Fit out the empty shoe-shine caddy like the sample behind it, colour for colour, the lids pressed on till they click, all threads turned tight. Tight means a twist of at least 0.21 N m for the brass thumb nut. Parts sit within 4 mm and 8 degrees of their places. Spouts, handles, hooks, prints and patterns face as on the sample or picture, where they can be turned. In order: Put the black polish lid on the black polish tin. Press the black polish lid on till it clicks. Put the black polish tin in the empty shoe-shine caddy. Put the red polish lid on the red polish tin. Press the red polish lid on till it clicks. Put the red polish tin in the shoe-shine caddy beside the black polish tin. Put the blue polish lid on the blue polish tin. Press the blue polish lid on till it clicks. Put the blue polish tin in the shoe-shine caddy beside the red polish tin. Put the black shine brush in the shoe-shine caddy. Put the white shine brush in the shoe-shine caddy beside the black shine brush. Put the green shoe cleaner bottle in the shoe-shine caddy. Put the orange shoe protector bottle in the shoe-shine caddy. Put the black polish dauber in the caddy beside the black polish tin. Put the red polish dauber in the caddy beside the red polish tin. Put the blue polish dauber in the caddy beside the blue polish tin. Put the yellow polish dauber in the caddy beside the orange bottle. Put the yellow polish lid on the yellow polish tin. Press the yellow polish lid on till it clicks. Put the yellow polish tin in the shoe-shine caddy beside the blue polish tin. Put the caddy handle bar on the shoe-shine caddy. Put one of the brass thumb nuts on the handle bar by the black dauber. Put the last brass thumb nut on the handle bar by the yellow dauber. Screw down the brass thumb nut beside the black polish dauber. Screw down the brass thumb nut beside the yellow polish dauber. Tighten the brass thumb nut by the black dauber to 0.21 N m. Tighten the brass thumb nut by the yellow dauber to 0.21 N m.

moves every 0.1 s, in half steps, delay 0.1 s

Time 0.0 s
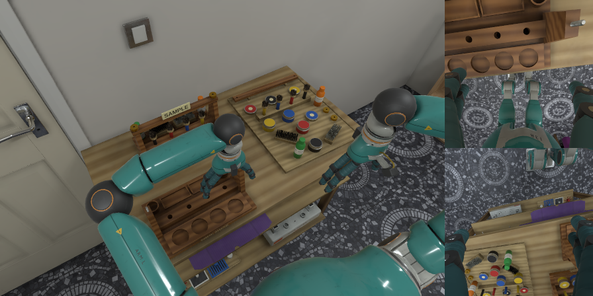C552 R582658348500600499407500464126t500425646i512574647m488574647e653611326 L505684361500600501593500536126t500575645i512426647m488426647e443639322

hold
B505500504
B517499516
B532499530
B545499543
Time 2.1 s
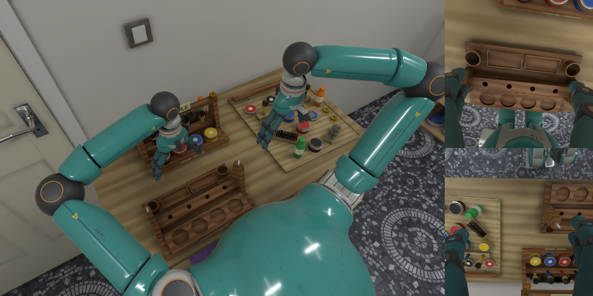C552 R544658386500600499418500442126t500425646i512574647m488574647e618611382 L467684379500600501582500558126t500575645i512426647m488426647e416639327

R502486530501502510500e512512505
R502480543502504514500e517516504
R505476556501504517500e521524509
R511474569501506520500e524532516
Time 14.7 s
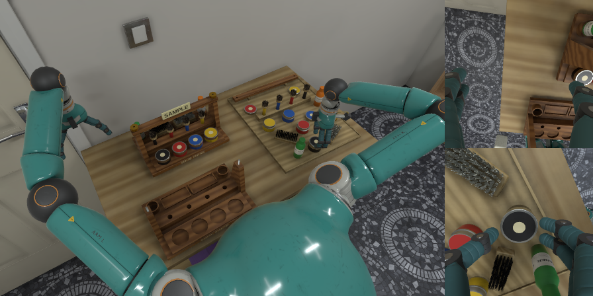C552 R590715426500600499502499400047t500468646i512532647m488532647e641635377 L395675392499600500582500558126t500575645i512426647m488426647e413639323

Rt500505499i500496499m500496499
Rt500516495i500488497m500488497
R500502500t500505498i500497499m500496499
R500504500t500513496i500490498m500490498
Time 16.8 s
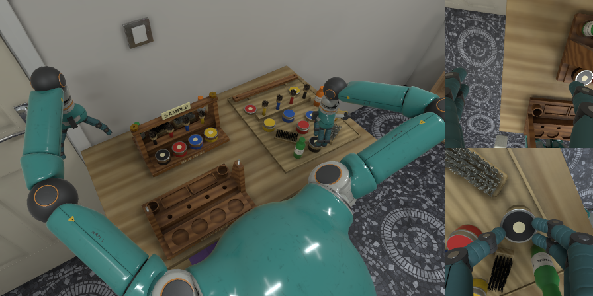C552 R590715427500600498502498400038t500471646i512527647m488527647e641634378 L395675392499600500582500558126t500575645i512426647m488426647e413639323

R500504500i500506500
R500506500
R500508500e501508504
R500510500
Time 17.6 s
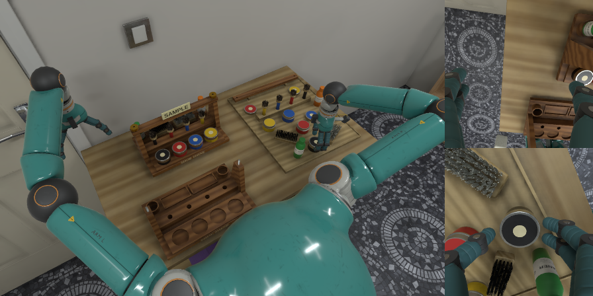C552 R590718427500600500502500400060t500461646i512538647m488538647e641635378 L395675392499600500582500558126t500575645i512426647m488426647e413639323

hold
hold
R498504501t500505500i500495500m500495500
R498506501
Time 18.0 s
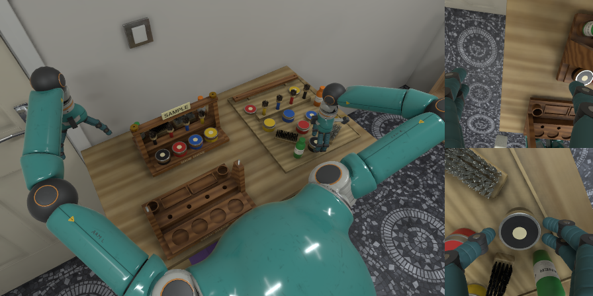C552 R590719427500600500502500400060t500461646i512538647m488538647e641635378 L395675392499600500582500558126t500575645i512426647m488426647e413639323

Rt500505500i500495500m500495500
Rt500505500i500495500m500495500
Rt500505500i500495500m500495500
Rt500501500i500499500m500499500
Rt500506499i500496499m500496499
Rt500511497i500492498m500492498
R500498500t500514496i500489497m500489497
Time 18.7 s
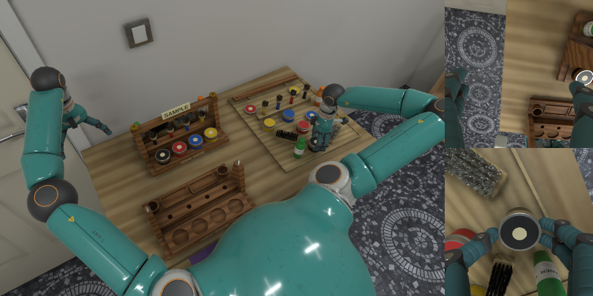C552 R590720427500600500502500400049t500466646i512533647m488533647e641635378 L395675392499600500582500558126t500575645i512426647m488426647e413639323

R500492500i500490498m500490498
R500474500t500514497i500489498m500489498
R499454498
R492426494500498500500
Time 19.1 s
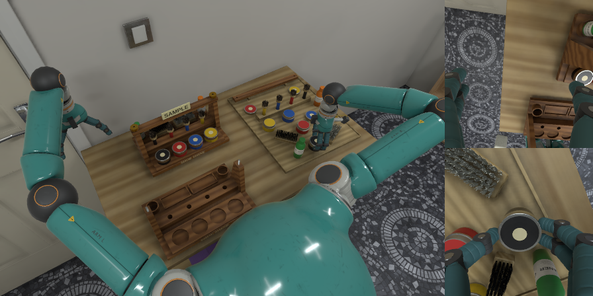C552 R590718427500600500502500400047t500468645i512532646m488531646e641635378 L395675392499600500582500558126t500575645i512426647m488426647e413639323

R481402487500496500500e507502484
R467392476500492500500e505508496
R452396462498488501500
R433414449498482501500
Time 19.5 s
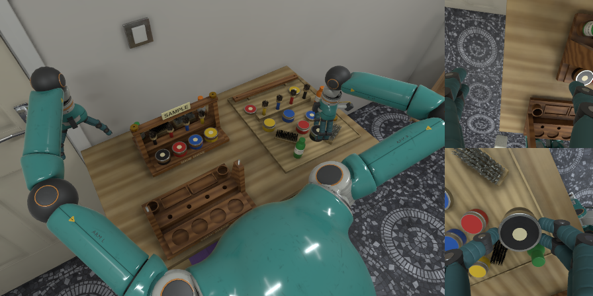C552 R587701425500600501504501400046t500468645i512532646m488531646e642635375 L395675392500600500582500558126t500575645i512426647m488426647e413639323

R419432438497476500500
R408454431499468498500
R401472426500464500500
R399486423498460501500
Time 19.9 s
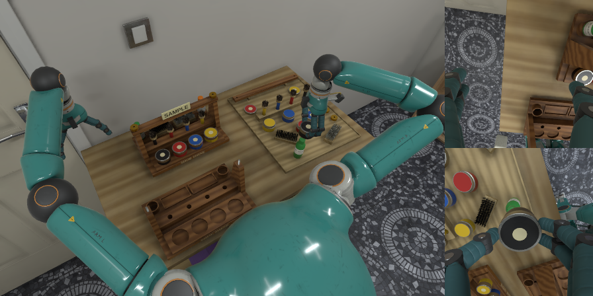C552 R570683411501600500523500403046t500468645i512532646m488531646e638636384 L395675392499600500582500558126t500575645i512426647m488426647e413639323

R397494422498456501500
R396498423498452501500e381526619
R396498423498452501500
R397496422498450501500
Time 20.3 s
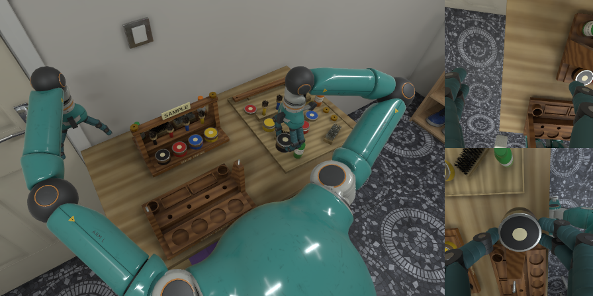C552 R548681395500600501553500415046t500468645i512532646m488531646e619642409 L395675392499600500582500558126t500575645i512426647m488426647e413639323

R399498421497450500500
R399498421497448500500e324498539
R399496421498448501500e330490513
R400496419498450501500e342480490
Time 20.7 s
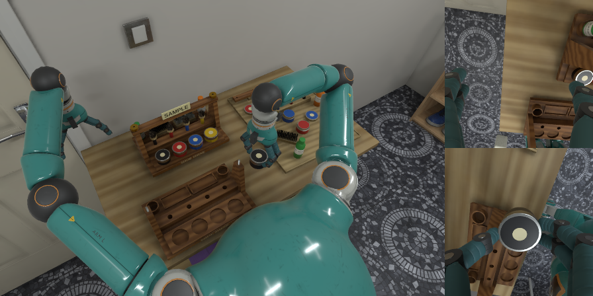C552 R527680379501600500580500440046t500468645i512532646m488531646e582643424 L395675392499600500582500558126t500575645i512426647m488426647e413639323

R400498419498450501500e358470471
R400496422500452503500e366476459
R401498424501454502500e371490452
R401500424500456500500e381492443
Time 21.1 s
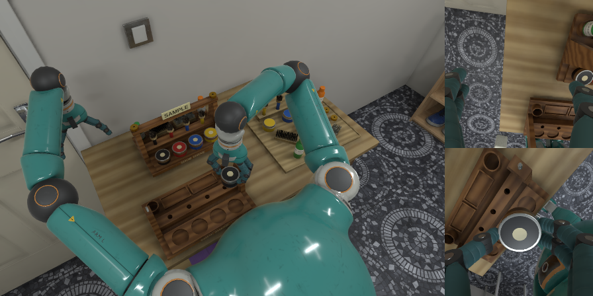C552 R505679362500600500596500473046t500468645i512532646m488531646e549638420 L395675392499600500582500558126t500575645i512426647m488426647e413639323

R400506422498458501500e399480433
R404520424498464501500e412486433
R409538430500470503500
R420566439500476503500
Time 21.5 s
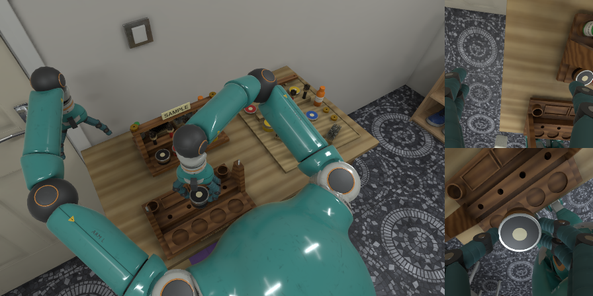C552 R484681346501600500600499503046t500468645i512532646m488531646e526635406 L395675392499600500582500558126t500575645i512426647m488426647e413639323

R434588453498482501500
R454600468498488501500
R475600482500494503500
R489580493
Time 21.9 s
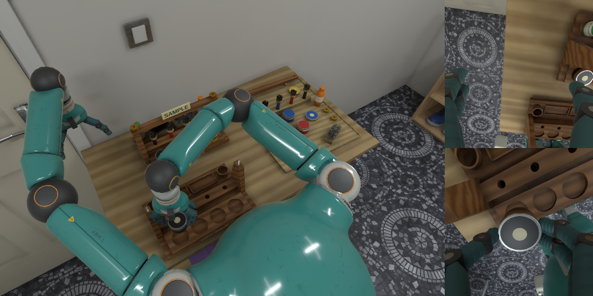C552 R470695336501600500599499517046t500468645i512532646m488531646e512644396 L395675392500600500582500558126t500575645i512426647m488426647e413639323

R496554498
R498528501
hold
hold
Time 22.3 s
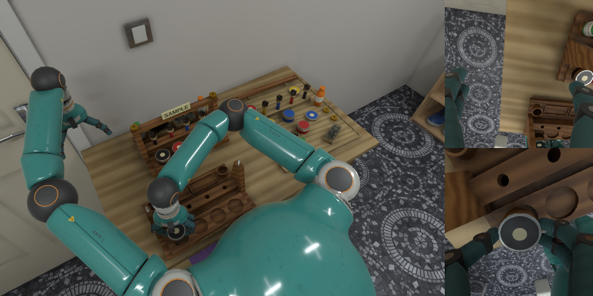C552 R468711334500600500598500519046t500468645i512532646m488531646e510651396 L395675392499600500582500558126t500575645i512426647m488426647e413639323

R500498500
R502500499
R506510500
R508522501502498499500
R507526502
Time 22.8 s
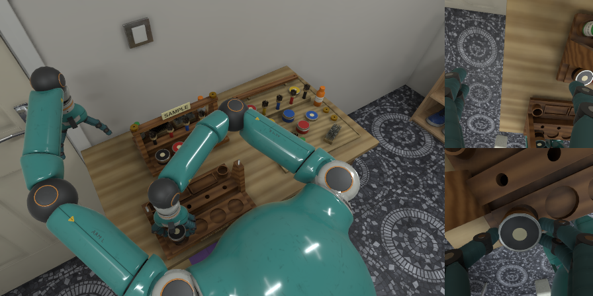C552 R468712334500600500598500519046t500468645i512532646m488531646e510652397 L395675392499600500582500558126t500575645i512426647m488426647e413639323

R503524500
hold
R500504500
hold
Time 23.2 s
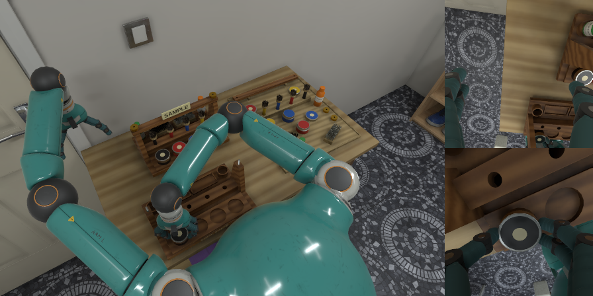C552 R469716335500600501598499519046t500468645i512532646m488531646e510654397 L395675392500600500582500558126t500575645i512426647m488426647e413639323

hold
R500498500t500512497i500490498m500491498
Rt500506499i500496499m500496499
R500498500t500499500i500501500m500501500
R500494500t500498500i500502500m500502500
R500476500t500497500i500503500m500503500
R503454503t500497500i500504500m500504500
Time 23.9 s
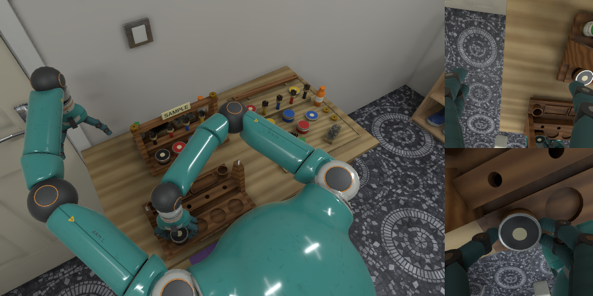C552 R469716335500600501598500519050t500466645i512534646m488533646e510654397 L395675392499600500582500558126t500575645i512426647m488426647e413639323

R506426513t500494500i500505500m500505500
R512408529499498498500t500495500
R524410556499494498500t500497500
R534426584500488500500
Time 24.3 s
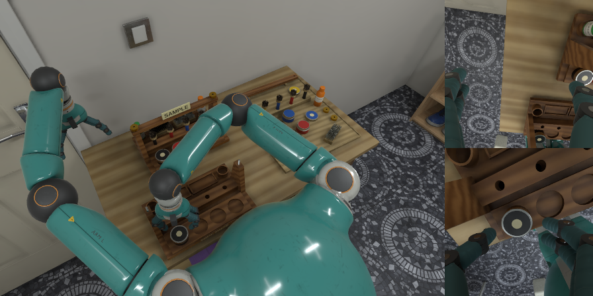C552 R471701338500600501598500520060t500461645i512538646m488538646e513646399 L395675392500600500582500558126t500575645i512426647m488426647e413639323

R544456604500484500500
R547480615500482497500
R548496616500480497500
R548500616502478499500
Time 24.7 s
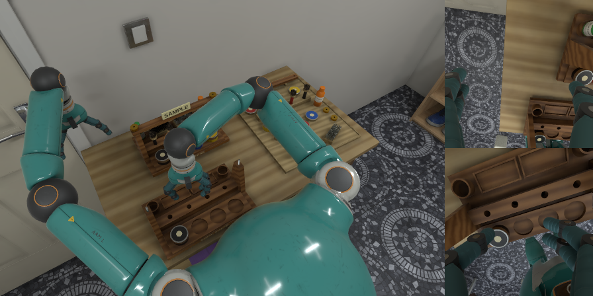C552 R480690358500600500595500530061t500460645i512539646m488538646e529644412 L395675392500600500582500558126t500575645i512426647m488426647e413639323

R550502618502476499500
R550504618502476499500e606510542
R548504616502474499500e608490529
R548502616500472500500e601496520
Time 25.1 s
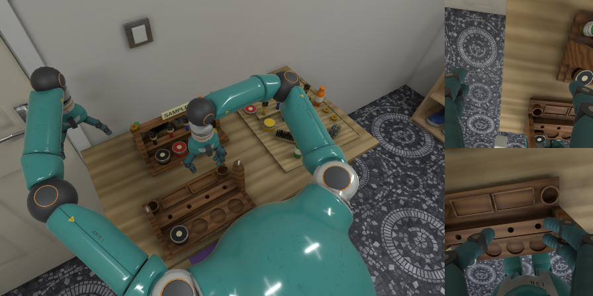C552 R490691383500600501589500546061t500460645i512539646m488538646e551648423 L395675392500600500582500558126t500575645i512426647m488426647e413639323

R548502616500472500500e591510515
R548504616502472499500e581516510
R550502618502472499500e574508503
R551502616500472497500
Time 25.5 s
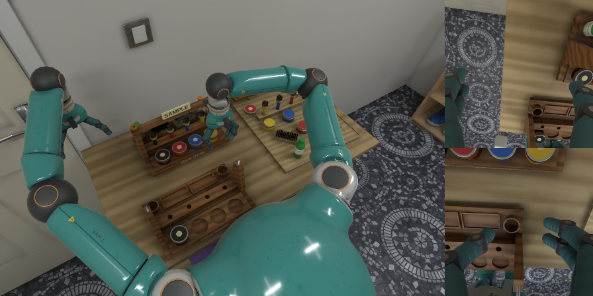C552 R501691408500600501577500563061t500460645i512539646m488538646e572649426 L395675392499600500582500558126t500575645i512426647m488426647e413639323

R548502616500472500500
R548506616500474500500
R548502616500474500500
R550502615502474499500
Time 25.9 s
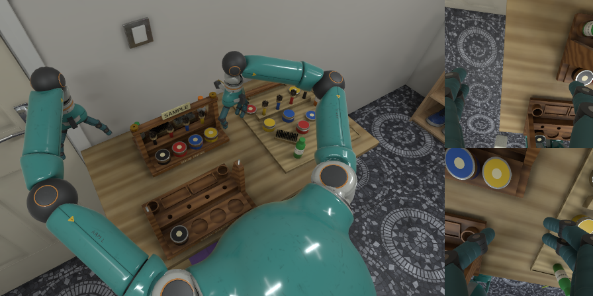C552 R512692433500600500564500577061t500460645i512539646m488538646e584651426 L395675392500600500582500558126t500575645i512426647m488426647e413639323

R550504615502476499500
R550506615502478499500
R547520612502482499500
R545536606500484500500
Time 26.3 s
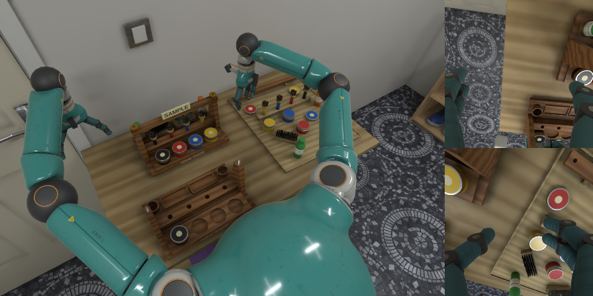C552 R522692455500600500551500586061t500460645i512539646m488538646e587652425 L395675392499600500582500558126t500575645i512426647m488426647e413639323

R534562584500488500500
R522578557502492499500
R510572531
R503554513
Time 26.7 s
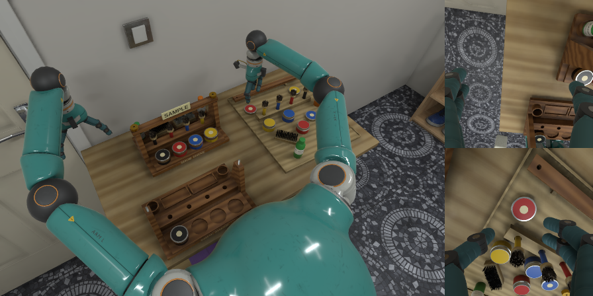C552 R531705477500600499542501591061t500460645i512539646m488538646e585658427 L395675392499600500582500558126t500575645i512426647m488426647e413639323

R500528503
hold
hold
R500500500
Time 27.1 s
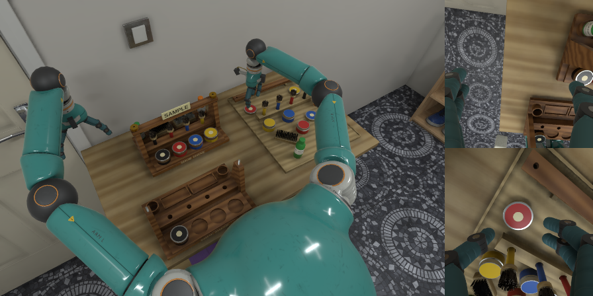C552 R531712478500600500541500591061t500460645i512539646m488538646e585661427 L395675392499600500582500558126t500575645i512426647m488426647e413639323

R500504500
R497518500
R494534500
R494546500
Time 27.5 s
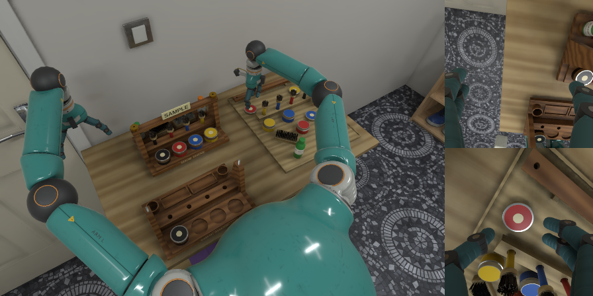C552 R531714478500600500541500591061t500460645i512539646m488538646e585661427 L395675392499600500582500558126t500575645i512426647m488426647e413639323

R497550500
R499542498
R500530500e504504499
R500514500
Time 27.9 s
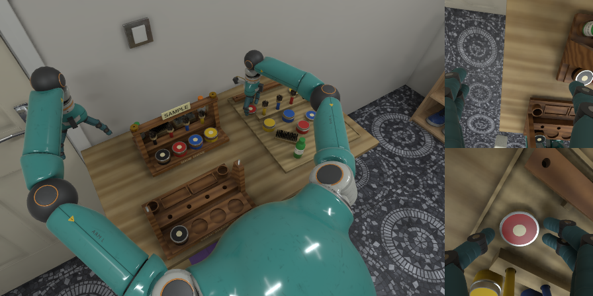C552 R531724478500600500541500591061t500460645i512539646m488538646e585665427 L395675392499600500582500558126t500575645i512426647m488426647e413639323

hold
hold
R500500500
R500502500t500504500i500496500m500496500
R500504500503498500500t500505500i500495500m500495500
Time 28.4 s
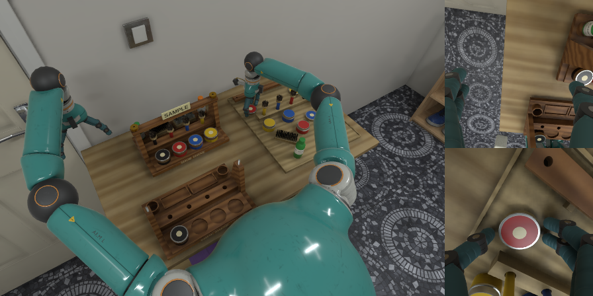C552 R531725478500600500541500591061t500460645i512539646m488538646e585665427 L395675392499600500582500558126t500575645i512426647m488426647e413639323

R499504498504498499500t500505500i500495500m500495500
Rt500505500i500495500m500495500
R500504500t500505500i500495500m500495500
Rt500505500i500495500m500495500
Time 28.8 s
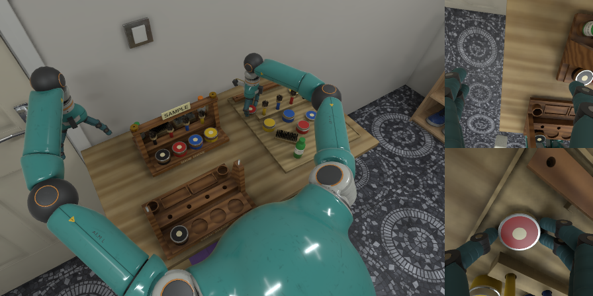C552 R530725478500600502540498591053t500464645i512534646m488534646e586665427 L395675392499600500582500558126t500575645i512426647m488426647e413639323

Rt500501500i500499500m500499500
R501504502t500506499i500497500m500497500
Rt500512498i500493499m500493499
R501500502t500515497i500490498m500490498
R501494502i500491498
R501480502t500515497i500489498m500489498
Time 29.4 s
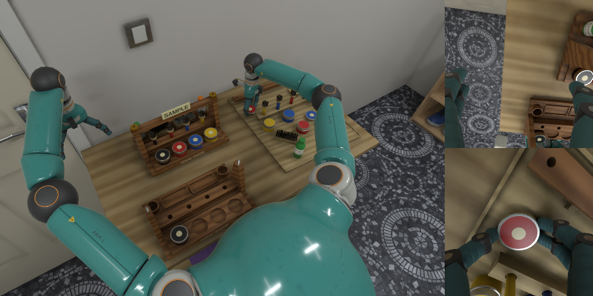C552 R530725478500600501540499591048t500466645i512531647m488531647e585665427 L395675392500600500582500558126t500575645i512426647m488426647e413639323

R503462500
R508436501
R518416503
R538410505
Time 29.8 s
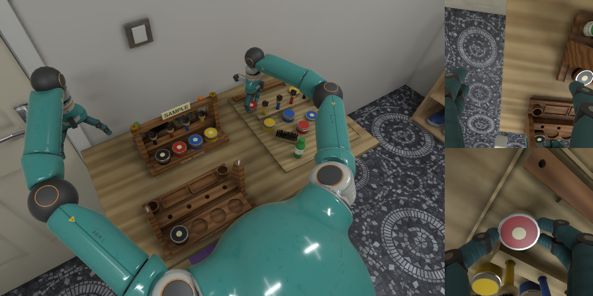C552 R531717478501600502540498591047t500467646i512531647m488531647e586662427 L395675392500600500582500558126t500575645i512426647m488426647e413639323

R559414505500498500500
R582430501500494500500
R598452496499492498500
R606478486499492498500
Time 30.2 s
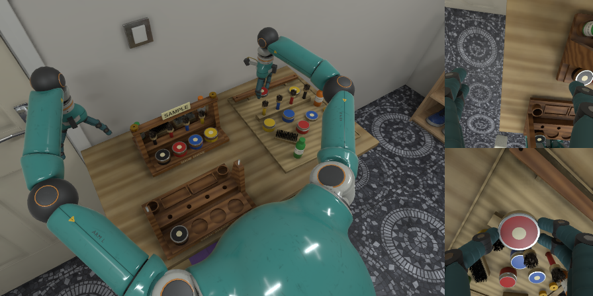C552 R543699479500600503538497592047t500467646i512531647m488531647e594654424 L395675392500600500582500558126t500575645i512426647m488426647e413639323

R607498475500492500500
R604514459500490500500
R595524446498490501500
R585528433498490501500
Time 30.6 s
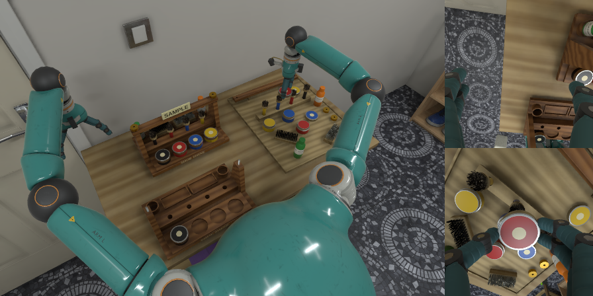C552 R566698473501600503532497595047t500467646i512531647m488531647e613650415 L395675392500600500582500558126t500575645i512426647m488426647e413639323

R576528425500490500500
R563524423499492498500
R550520426
R533516443498498501500
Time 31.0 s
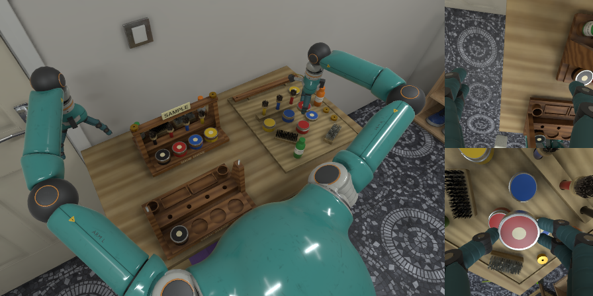C552 R582704457501600503526497597047t500467646i512531647m488531647e630642399 L395675392500600500582500558126t500575645i512426647m488426647e413639323

R520510462498498501500
R510506481
hold
hold
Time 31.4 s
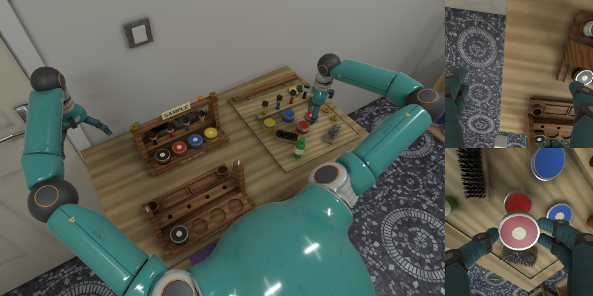C552 R587706448500600502524498597047t500467646i512531647m488531647e635637390 L395675392500600500582500558126t500575645i512426647m488426647e413639323

hold
R490510503
R480520507
R475532508499500498500
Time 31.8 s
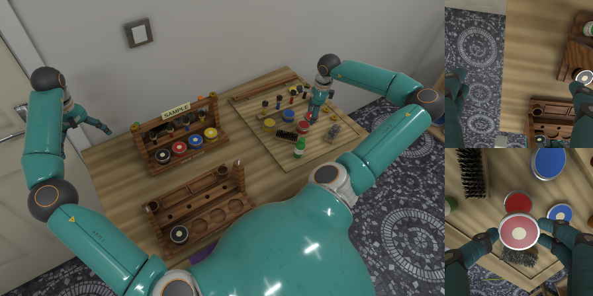C552 R587706448500600502525498597047t500467646i512531647m488531647e634638391 L395675392499600500582500558126t500575645i512426647m488426647e413639323

R477540507
R485540504
R494532502502500499500
R498524501
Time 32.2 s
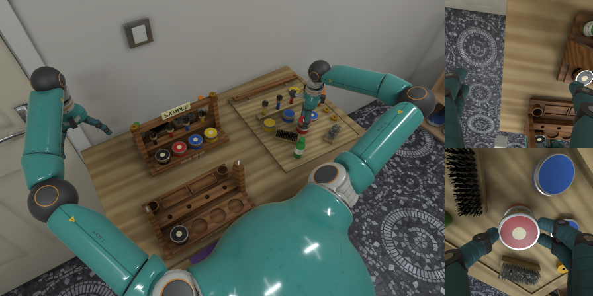C552 R582715450501600501525499597047t500467646i512531647m488531647e632641396 L395675392499600500582500558126t500575645i512426647m488426647e413639323

R500518500
R500510500
hold
hold
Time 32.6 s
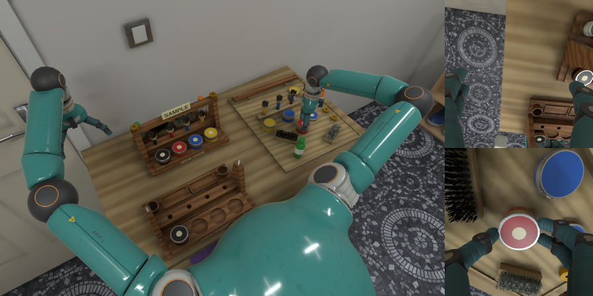C552 R582719450501600501525498597047t500467646i512531647m488531647e631641397 L395675392499600500582500558126t500575645i512426647m488426647e413639323

Rt500511498i500492499m500492499
R500496500t500504500i500497500m500497500
R500488500t500499500i500501500m500501500
R500482500t500498500i500502500m500502500
R499482498498500501500t500497500i500503500m500503500
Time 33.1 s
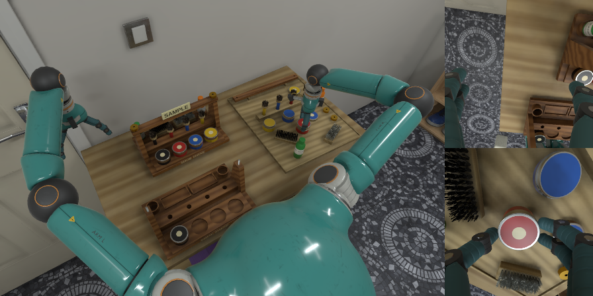C552 R582717450501600502525498597050t500465646i512533647m488532647e632641397 L395675392499600500582500558126t500575645i512426647m488426647e413639323

R500486497497500503500i500503500m500503500
R500492497
hold
hold
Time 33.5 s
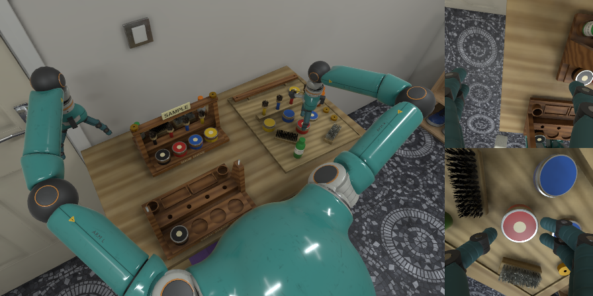C552 R582714449500600500524500597055t500463646i512535647m488535647e632641396 L395675392499600500582500558126t500575645i512426647m488426647e413639323

hold
R500502500503500500500t500509500i500491500m500491500
R500504500507500499500t500513500i500488500m500488500
Rt500513500i500487500m500487500
R499502498t500510497i500492498m500492498
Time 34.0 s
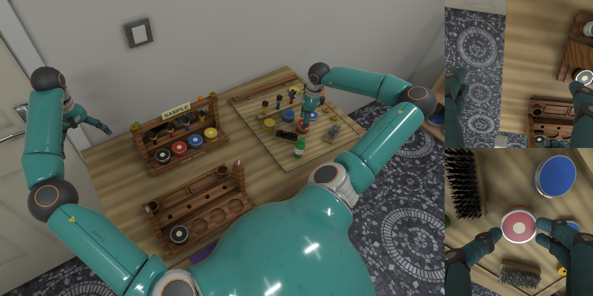C552 R582715449500600503524497597038t500472646i512527647m488527647e632640395 L395675392499600500582500558126t500575645i512426647m488426647e413639323

Rt500503500i500497500m500497500
R500502500t500510497i500493498m500493498
R501504502t500517494i500486496m500486496
R501508502t500498500i500501500m500501500
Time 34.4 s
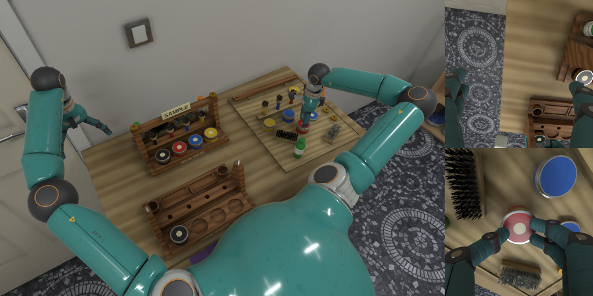C552 R582715449501600503524497597020t500482644i512519646m488519646e632640395 L395675392499600500582500558126t500575645i512426647m488426647e413639323

R500516500t500492503i500505502m500505502
R500522500
R499524498t500493503
R500530500t500491503i500505502m500505502
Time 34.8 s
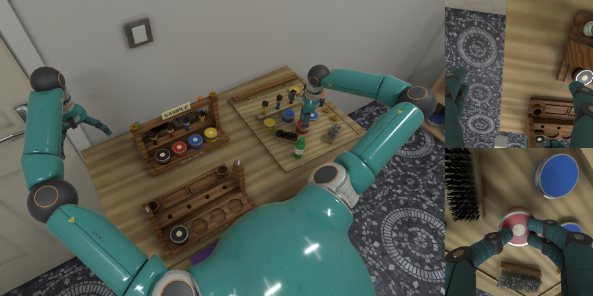C552 R582717449500600504525496597017t500484643i512518645m488518645e632640395 L395675391500600500582500558126t500575645i512426647m488426647e413639323

R500530500t500490504i500505502m500505502
R500528500t500488504i500506502m500506502
R499508498t500487505i500507502m500507502
R499488498t500485505i500508502
R499484498t500485505i500507502m500507502
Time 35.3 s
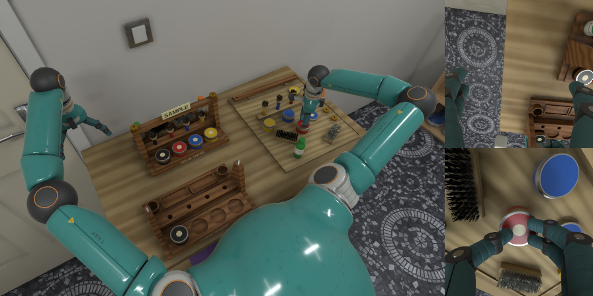C552 R582717449500600504525496597019t500483643i512519646m488520646e632640395 L395675391500600500582500558126t500575645i512426647m488426647e413640323

Rt500493501i500501500m500501500
Rt500504499i500497500m500498500
Rt500507498i500496499m500497499
Rt500501498i500503499m500503499
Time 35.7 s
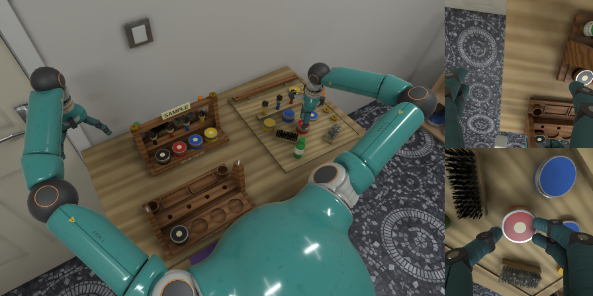C552 R582715449501600503525497597036t500471647i512524647m488524647e632640395 L395675392499600500582500558126t500575645i512426647m488426647e413639323

R500500500496500501500t500489499i500513500m500512500
R500502500493500501500t500486500i500516500m500515500
R500504500t500489500
R500504500
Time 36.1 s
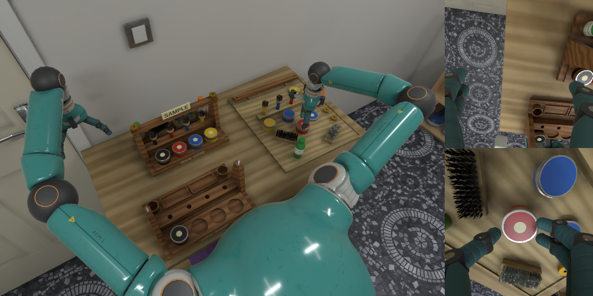C552 R582715449500600502525498597044t500468646i512530647m488530647e632640396 L395675392499600500582500558126t500575645i512426647m488426647e413639323

R500504500
R500508500
R500510500
R500512500
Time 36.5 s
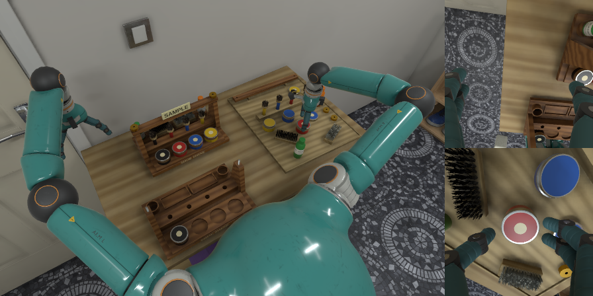C552 R582716449500600500525500597060t500460646i512538647m488538647e632641396 L395675392499600500582500558126t500575645i512426647m488426647e413639323

R500516500
R500516500
R500510500
hold
